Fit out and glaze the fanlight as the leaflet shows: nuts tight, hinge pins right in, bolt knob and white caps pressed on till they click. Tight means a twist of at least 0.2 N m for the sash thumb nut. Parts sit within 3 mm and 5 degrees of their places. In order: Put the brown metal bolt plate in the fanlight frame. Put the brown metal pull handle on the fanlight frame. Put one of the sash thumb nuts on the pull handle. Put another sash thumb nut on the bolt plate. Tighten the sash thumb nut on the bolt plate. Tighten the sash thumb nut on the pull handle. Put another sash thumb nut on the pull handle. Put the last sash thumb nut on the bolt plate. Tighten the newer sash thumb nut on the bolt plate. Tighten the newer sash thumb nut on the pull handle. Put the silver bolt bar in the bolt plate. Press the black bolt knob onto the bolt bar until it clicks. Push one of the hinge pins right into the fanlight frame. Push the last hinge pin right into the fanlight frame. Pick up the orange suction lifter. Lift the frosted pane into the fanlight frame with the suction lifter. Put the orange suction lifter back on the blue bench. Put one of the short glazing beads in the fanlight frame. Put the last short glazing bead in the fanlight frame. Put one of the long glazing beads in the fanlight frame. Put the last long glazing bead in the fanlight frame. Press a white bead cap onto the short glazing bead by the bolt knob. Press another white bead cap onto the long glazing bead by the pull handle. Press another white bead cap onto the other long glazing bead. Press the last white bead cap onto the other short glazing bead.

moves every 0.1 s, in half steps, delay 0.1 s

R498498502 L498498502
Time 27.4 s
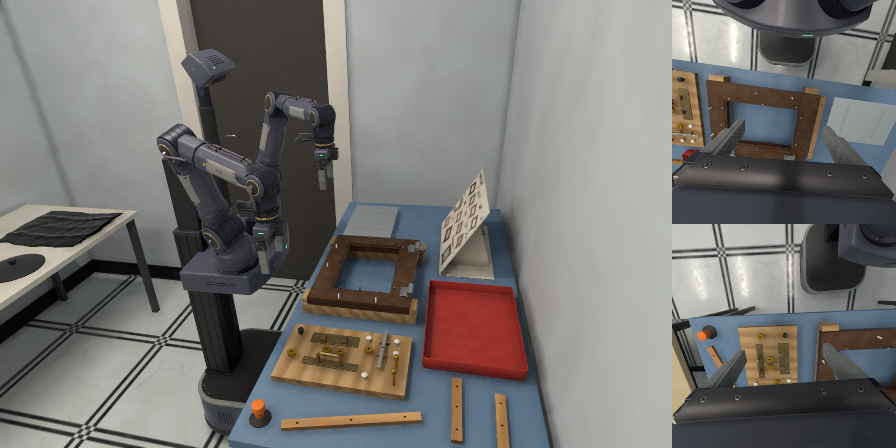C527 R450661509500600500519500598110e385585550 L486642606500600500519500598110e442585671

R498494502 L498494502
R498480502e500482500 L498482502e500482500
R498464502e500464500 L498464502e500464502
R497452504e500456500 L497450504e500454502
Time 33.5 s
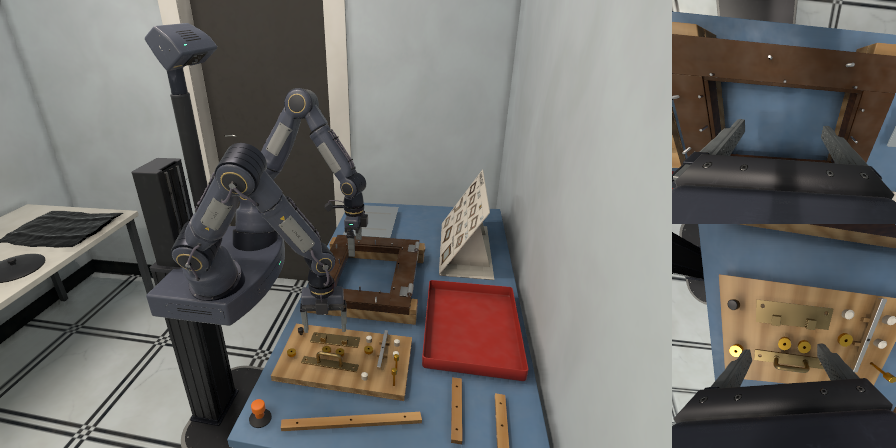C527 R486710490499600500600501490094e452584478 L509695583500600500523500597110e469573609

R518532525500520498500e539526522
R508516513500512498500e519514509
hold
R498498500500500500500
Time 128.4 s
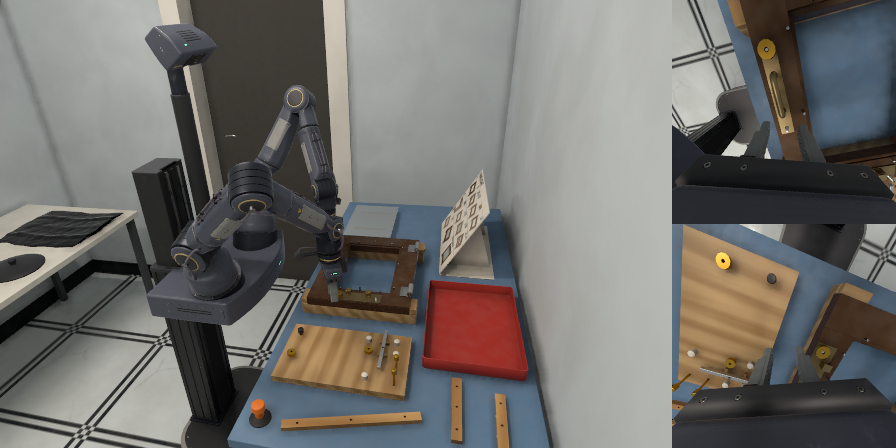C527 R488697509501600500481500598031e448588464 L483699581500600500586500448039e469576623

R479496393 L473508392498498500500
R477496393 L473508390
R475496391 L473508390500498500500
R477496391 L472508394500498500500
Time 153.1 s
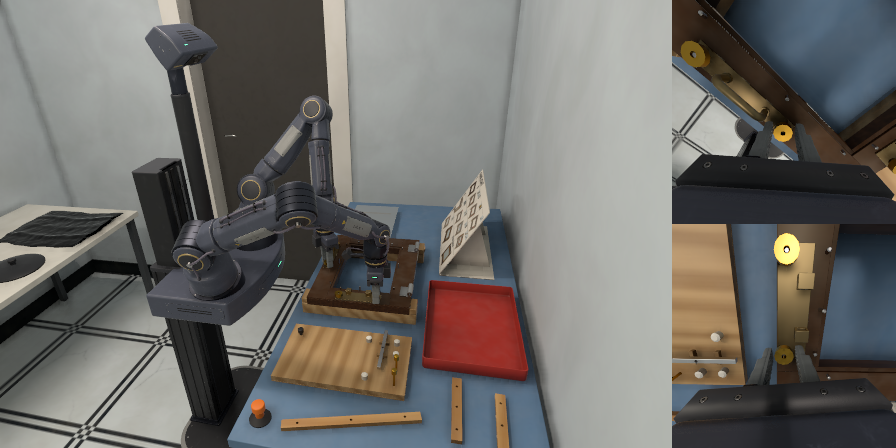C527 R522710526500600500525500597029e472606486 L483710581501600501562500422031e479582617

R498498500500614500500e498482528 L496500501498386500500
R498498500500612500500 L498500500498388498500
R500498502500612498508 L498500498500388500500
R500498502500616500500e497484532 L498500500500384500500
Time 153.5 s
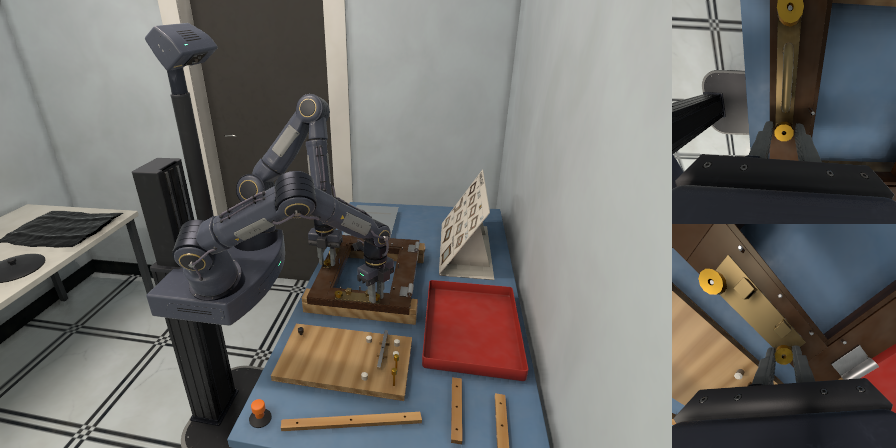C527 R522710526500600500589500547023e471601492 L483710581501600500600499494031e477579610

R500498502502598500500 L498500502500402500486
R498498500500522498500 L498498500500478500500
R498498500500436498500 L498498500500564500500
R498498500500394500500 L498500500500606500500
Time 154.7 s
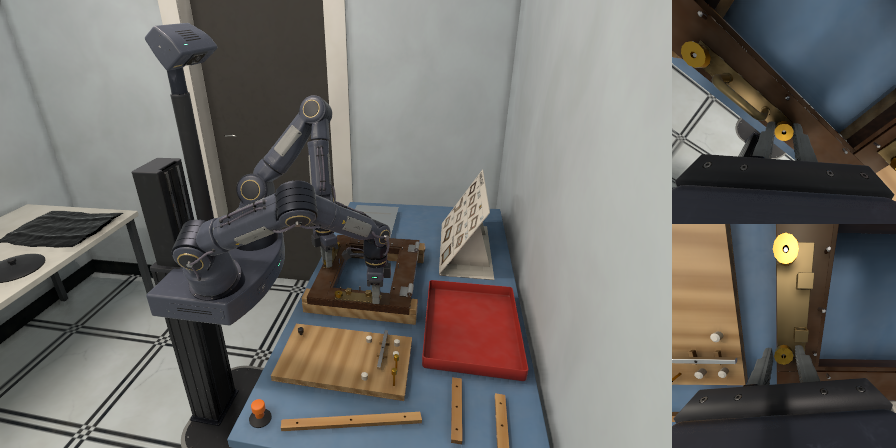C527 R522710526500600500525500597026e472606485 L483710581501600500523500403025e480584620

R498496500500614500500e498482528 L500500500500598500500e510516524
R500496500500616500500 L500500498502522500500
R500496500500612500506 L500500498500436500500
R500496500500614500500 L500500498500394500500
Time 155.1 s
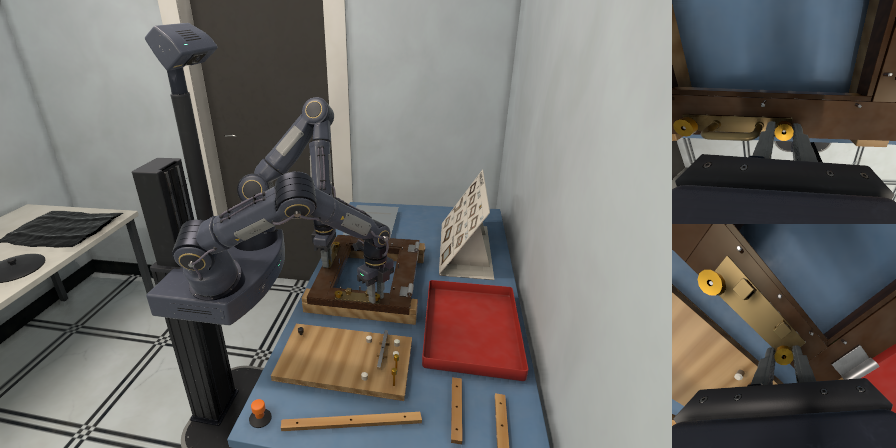C527 R522710526500600500588500547025e472602492 L483710581500600501484501401025e481585622

R500496500500600498500 L500500498500384498500
R500496500500520498500e500500502 L500498500500384498500
R498498500500436500500 L498498500498386500500
R496500497500396502500 L496498499498386500500
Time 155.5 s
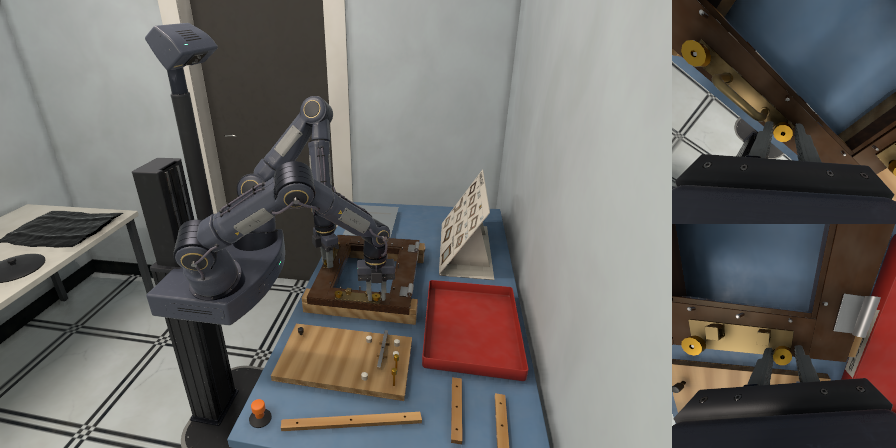C527 R523710526501600500599499511031e471601493 L483710581501600501562500422031e479582617

R498498500498388500500 L496498499500386498500
R498498500498384500500e505524466 L498498500500384498500
R496500499500386500500 L498500500500388500500
R498500500500384500500 L498500500498386500500
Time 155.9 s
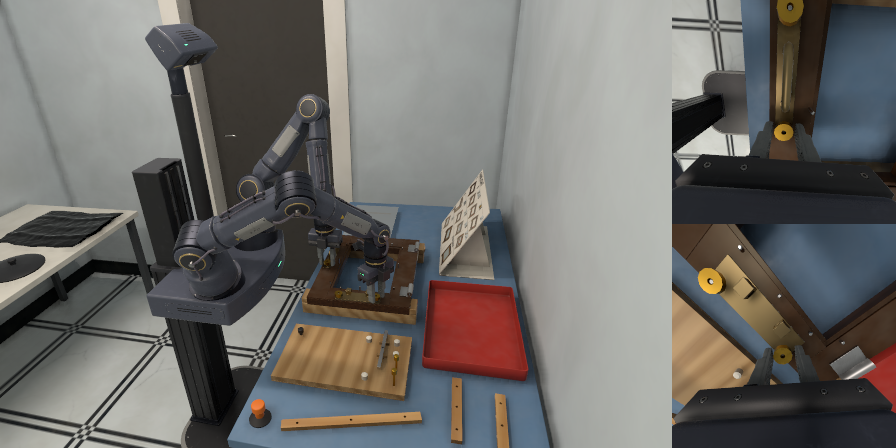C527 R523709526501600500560500580031e472605486 L483710581501600501600499493031e477579611

R498500500500392500500 L498500500498392500500
R498498500500432500500 L498498500500432500500
hold
L496500499500496500500
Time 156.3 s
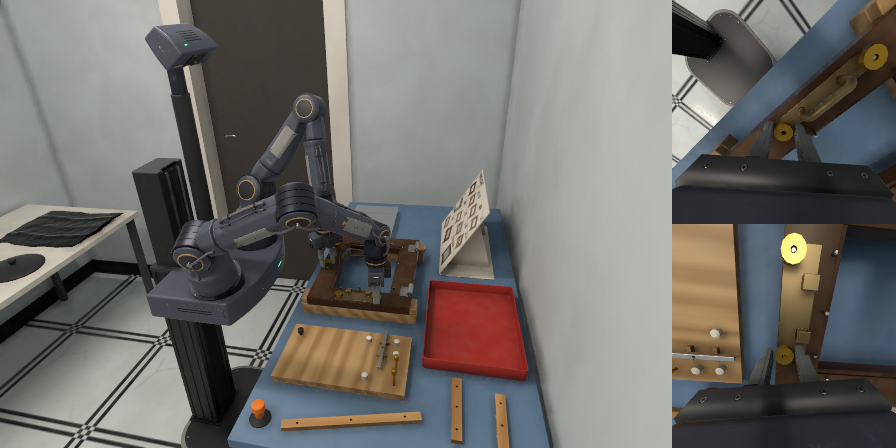C527 R522710526500600500502500600031e472608483 L483710581501600501585499552031e475577607

hold
hold
R498498500500546500487 L498498502500548500487
R498498500500592500500e499488518 L498498502500594500500
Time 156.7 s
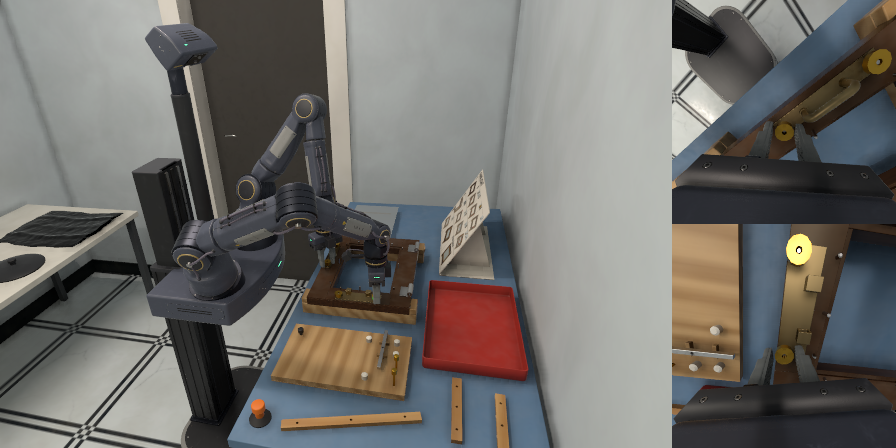C527 R522710526500600500506500600031e472607484 L483710580500600500586499550031e476578608

R498498502500614500500 L500500502500614500500
R498500502500614500500 L498500500502614500500
R498500500500612498500 L498500500502612500500
R498498502500614498506e498484528 L498500500500614500492
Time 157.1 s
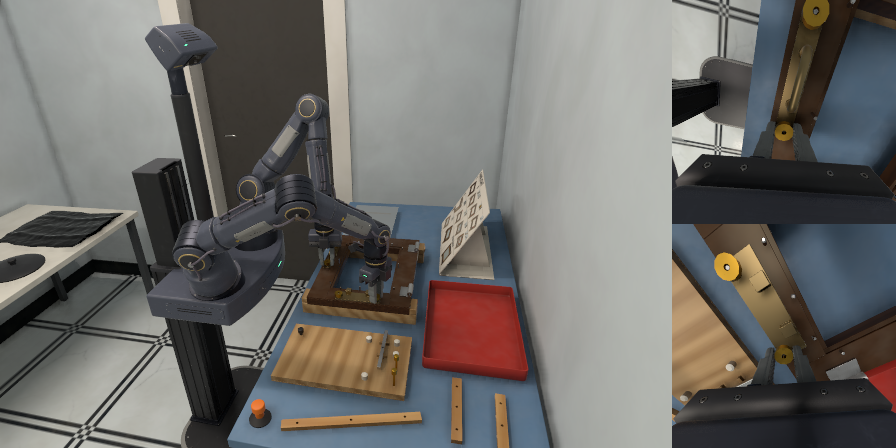C527 R522710526500600500577500564025e472602490 L483710581500600501596500471024e478581614

R500498502500614500500 L500500500500614500500
R500498502502598500500 L500500500500614500500
R500498502500522498500 L500500500500614500500
R498500500500438500500 L500500500502612500514
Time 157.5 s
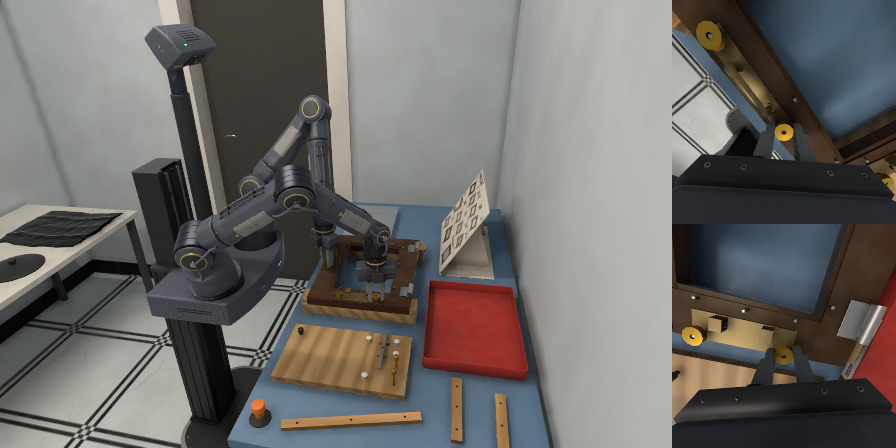C527 R522710526500600500600500498031e471600495 L483710581501600500542500409024e480583620

R498500498500394500500 L500500500502612500507
R498500498500384500500e506524462 L500500500500600500500
R498498500500386500500 L500500500500522500500
R498498500500386500500 L496500499500438500500e501498492
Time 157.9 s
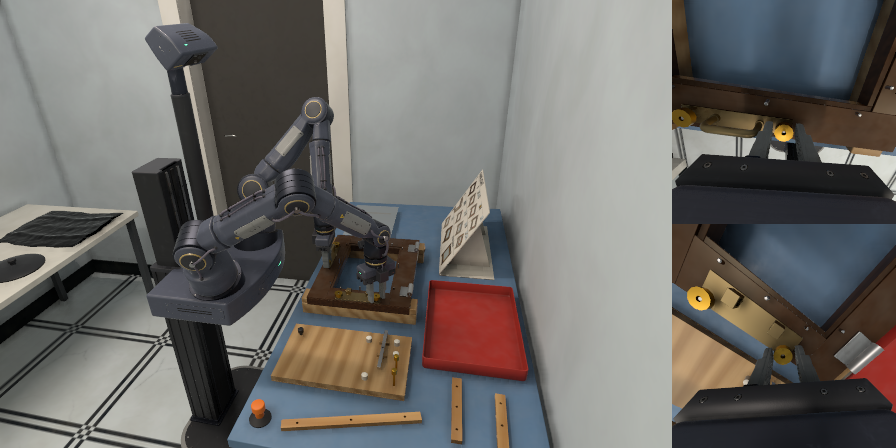C527 R523710526500600500575500566031e472604488 L483710581500600500472500404032e481585623

R498498500500388500500 L496498497500396498500
R496500499498402500487 L498498500500386498500
R498500500500478498500e501508492 L498498500500386500500
R498498500500562500500 L498498500498386500500
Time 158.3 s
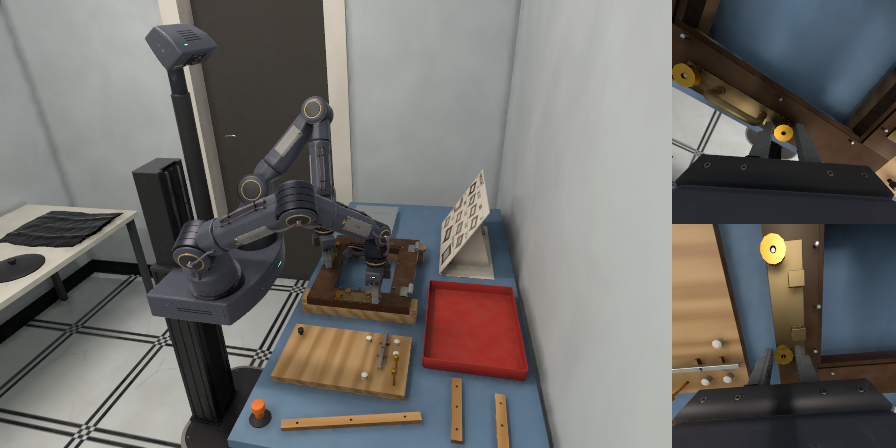C527 R522710526500600500513500599031e473607484 L483710581501600501544500410031e480583619

R498498500500606500500 L498500500498386498500
R498496500500614500500 L498500500500386498500
R498496502502614498500e498484526 L498498500500386500500
R498496502500616498508 L498498500500384500500
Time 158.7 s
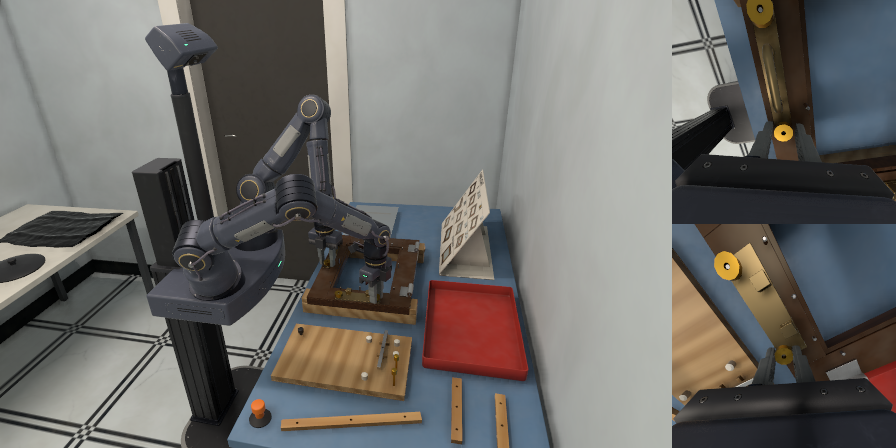C527 R522710526500600500577500564023e472603490 L483710581501600501596499473031e478580613

R500496502500614498500 L498500500498388500500
R500496502502600498500 L498500500498400500486
R500496502500522498500e502500500 L498500502500478500500
R498500500500438500500 L498500500502562500500e513510522
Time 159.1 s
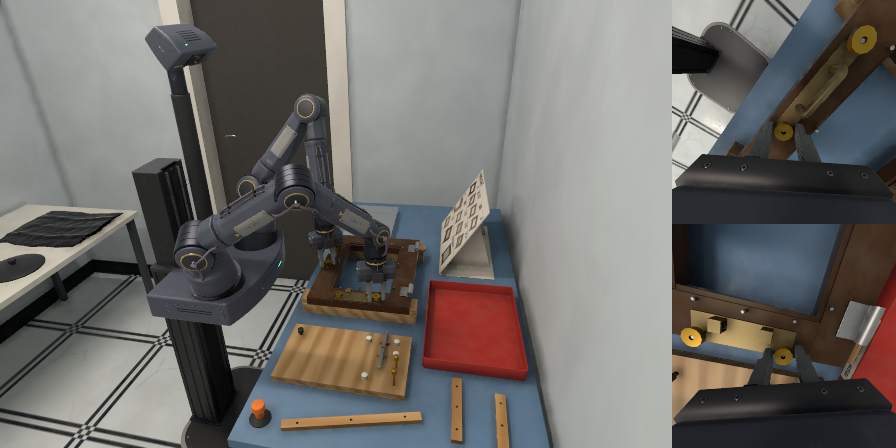C527 R523709526501600500600499497031e471600494 L483710581501600500590499544031e476578608

R498502498500394500500 L498500500502606500500
R498500498500386500500 L498498500500614500500
R498498500498386500500 L498498502500614500500
R498498500498386500500 L500498502500614500500
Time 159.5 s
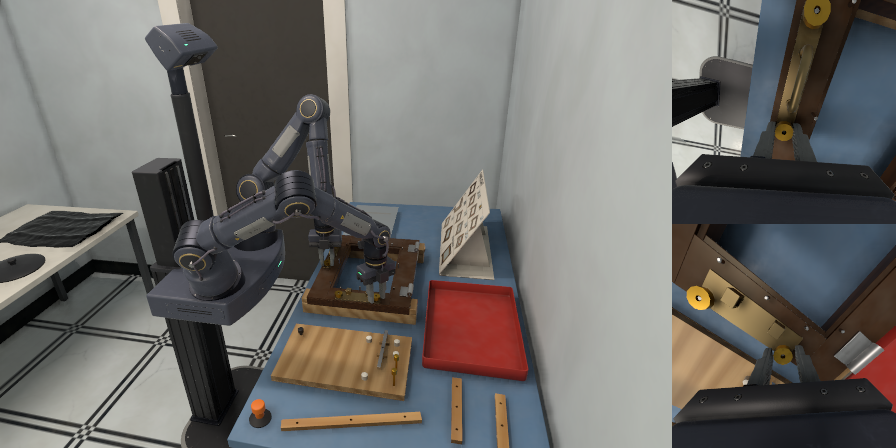C527 R523710526501600500575499566031e472604488 L483710580500600500596500471023e479581615

R498498502500386500500 L500498502500614500500
R496500499500402500486e504524472 L500498500502614500500
R498500500500478500500 L500498500502616500500
R498500500500562500500 L500498500500614500515
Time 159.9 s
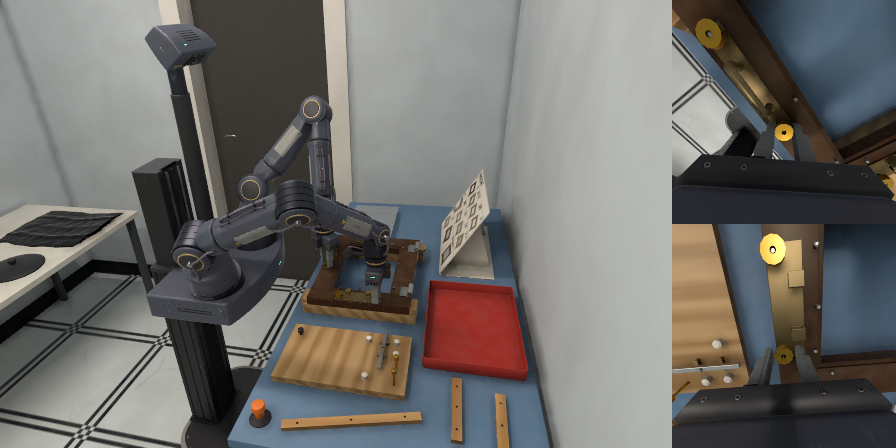C527 R522710526501600500513500599031e473607484 L483710581500600501542500409023e481584620

R500498500500604500500 L500498500500614500508
R500498500500616500500e498482528 L500498500500602500500
R500498500500616500492 L500498498500522498500
R500498500500616500515 L500498498500438498500
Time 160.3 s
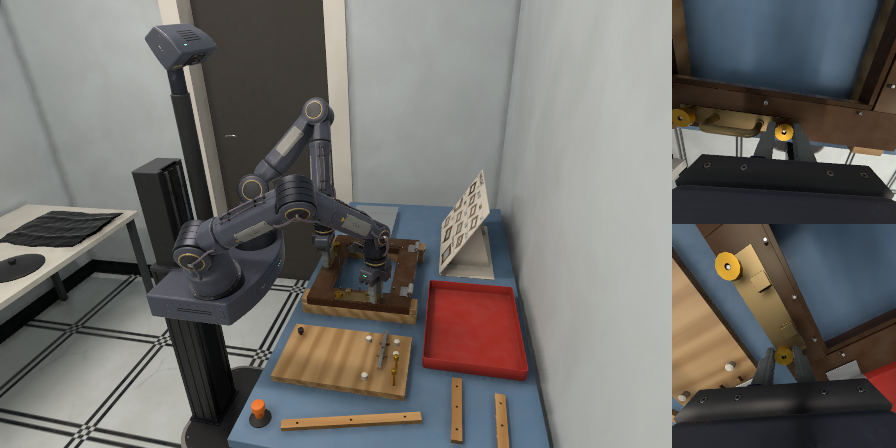C527 R522710526500600500577500564025e472603489 L483710581500600500472500404031e481586623

R500498500500614498506 L498498500500394500500
R500498500500600498500e498486526 L498498500500386500500
R498496500500522500500 L498500500500386500500
R498498500500438500500 L498500500498386500500
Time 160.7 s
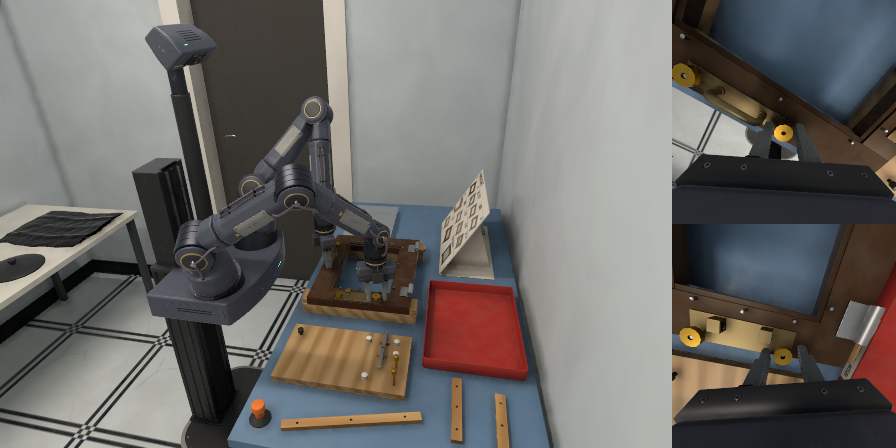C527 R523710526501600500600499498031e471600494 L483710581500600501545500411031e480583618

R498500500500396500500 L498498500498388498500e493490483
R496498499498384500500 L498498500500384498500
R498498500498386500500 L498498500500386500500
R498500500500386500500e505526466 L498498500500386500500
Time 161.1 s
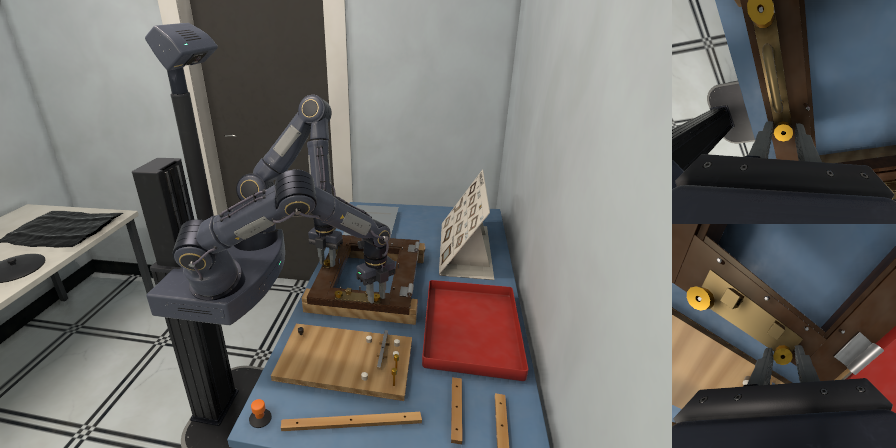C527 R523710526501600500575499566031e472604488 L483710581501600500596499474031e479580614

R498500500500388500500 L498500500500388500500
R496498497500392500500 L496500499500392500500
R498498500498432500500 L496500499500432500500
R498498500498474500500
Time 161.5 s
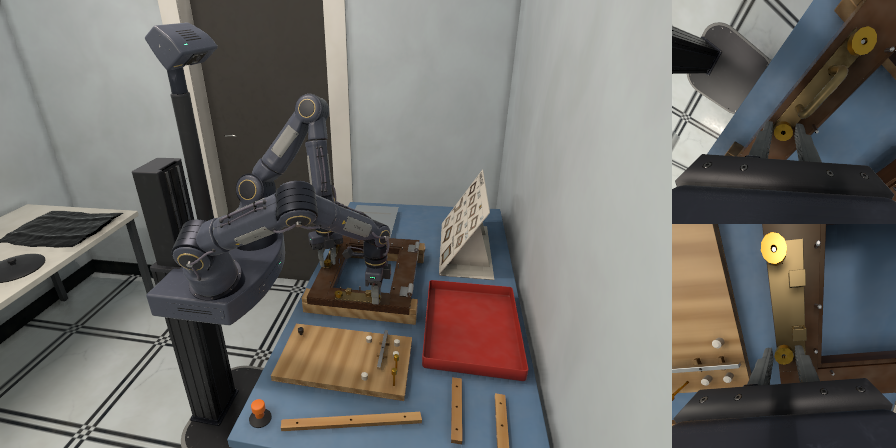C527 R522710526501600500507500600031e473608483 L483710581500600501587499549031e477578608

hold
hold
R498500500502548500487e499498504 L498498500500546500486
R498500500502594500500 L498498500500592500500
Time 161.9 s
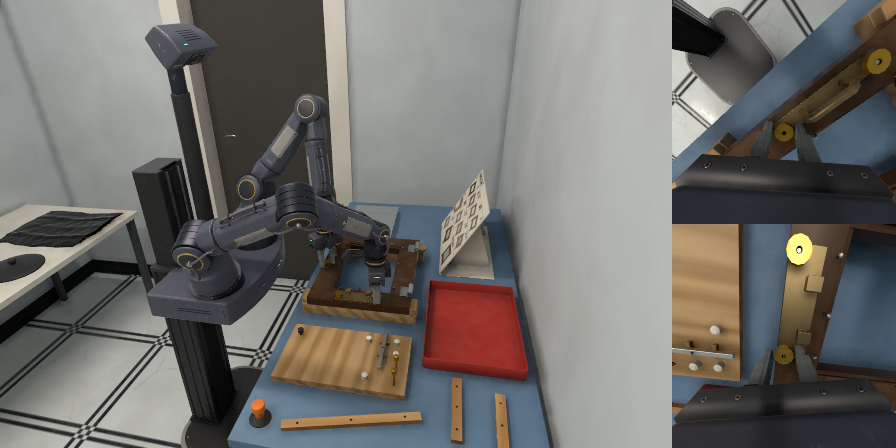C527 R522710526501600500505500600031e473607484 L483710581500600501587499550031e477579609

R498498500500614500500 L498500502500614500500
R498496502500612500500e498482528 L498500502500614500500
R498498500500612500500 L498500500500612500500
R498498500500614500506 L498500500500614500500
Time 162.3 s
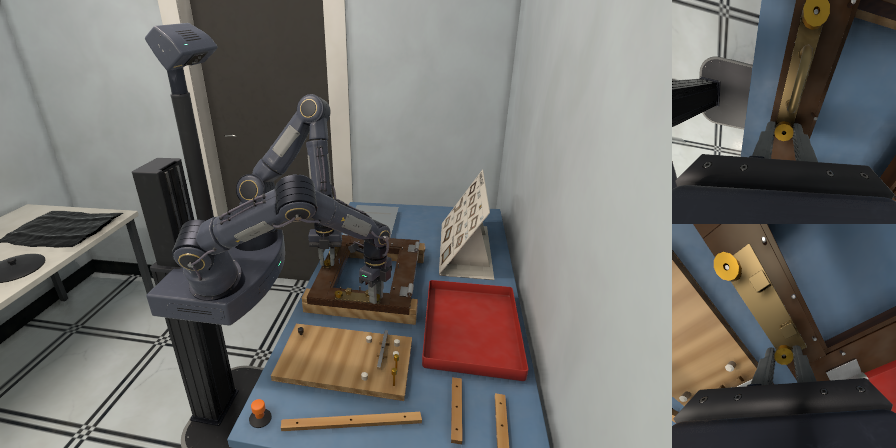C527 R522710526500600500577500564025e472603489 L483710581500600500596500471025e479581616

R500498502500614500500e497484530 L500500500500614500492
R500498502500598498500 L500500500502612500500
R500498500500524500500 L500500500502616500500
R498498498500438500500 L500500500502614500515
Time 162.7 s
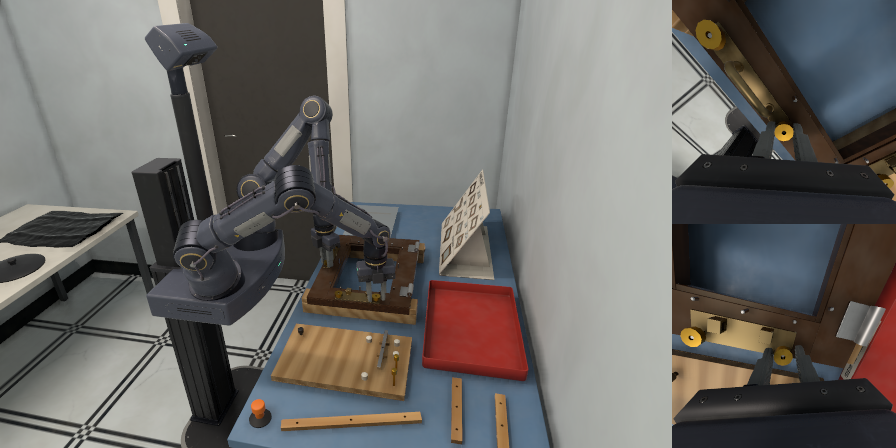C527 R523710526501600500600499498031e471601494 L483710581501600500542500409025e481584621

R498500498500394500500 L500500500502612500506
R496498499498386500500e506522464 L500500500500598500500
R498498500498386500500 L500500500500520500500
R498500500500386500500 L498500498500436500500
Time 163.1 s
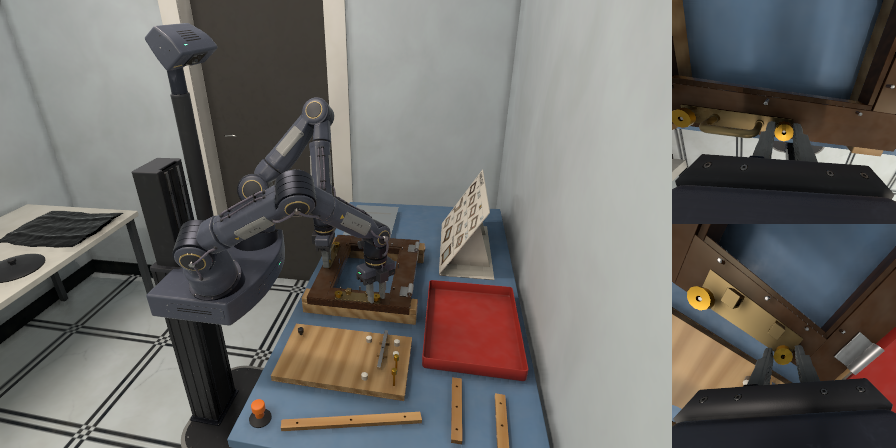C527 R523710526501600500575500566031e472604487 L483710581501600500472500404036e482586623

R498500500500388500500 L494500497500394500500
R496498499500402500487 L496498499500388500500
R498498500500478500500e501508492 L498498500500384500500e492490485
R498500500500562500500 L498498500500384498500
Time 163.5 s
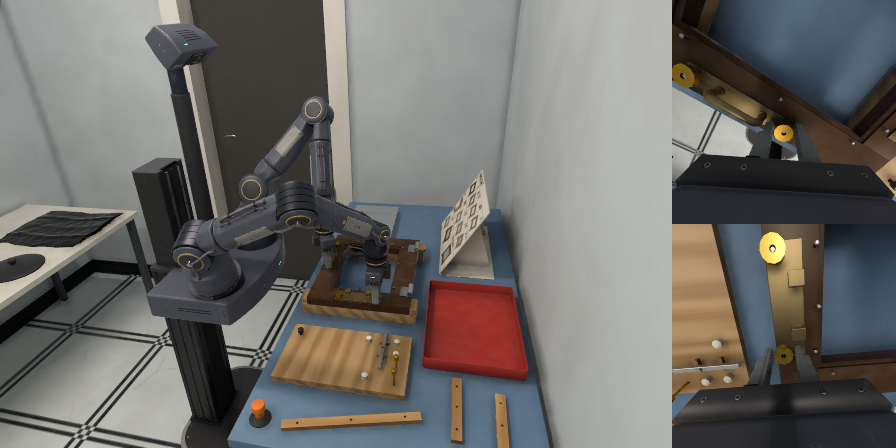C527 R522710526500600500512500599031e473607483 L483710581500600500544500410031e480583619

R498498500500606500500 L498498500500384498500
R498498500500614500500e498482526 L498498500498386500500
R498498500500616500500 L498500500498384500500
R498498502500616500508 L498500500500386500500
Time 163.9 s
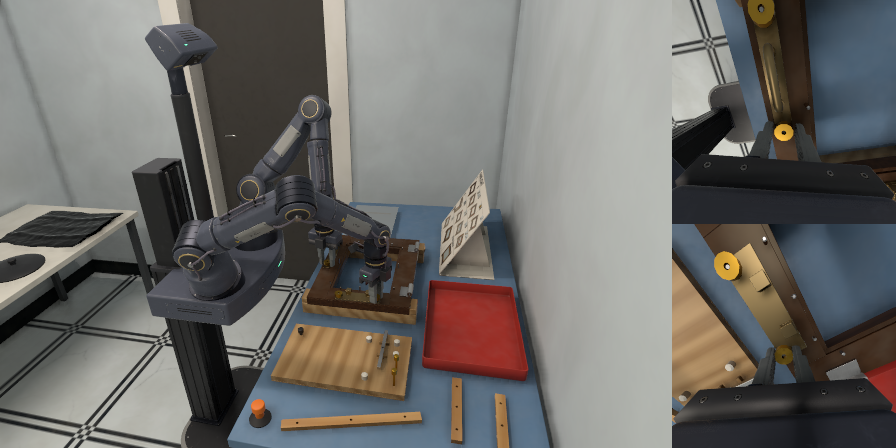C527 R522710526500600500577500564023e472603489 L483710581500600500596500474031e478580614

R500498502500612500500 L498500500500388500500
R500498502500596498500 L498498500500402498487e494492477
R500498502500520498500 L498498502500480500500
R498498500500438500500e504516474 L498500502500564500500
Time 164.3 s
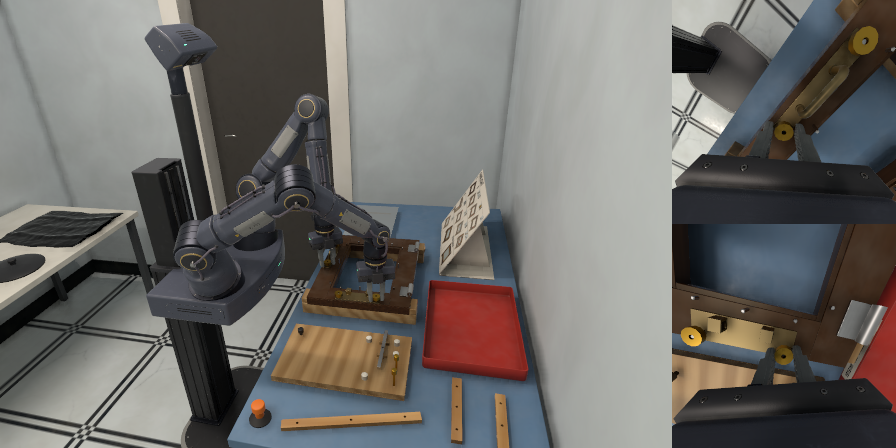C527 R522710526501600500600499498031e471600495 L483710581501600501590499544028e477579610

R498500500500394500500 L498500500500606500500
R498498498500388500500 L498500500502614500500
R498498500498386500500 L498500500502616500493
R498500500498388500500e505524468 L498500500500614500504
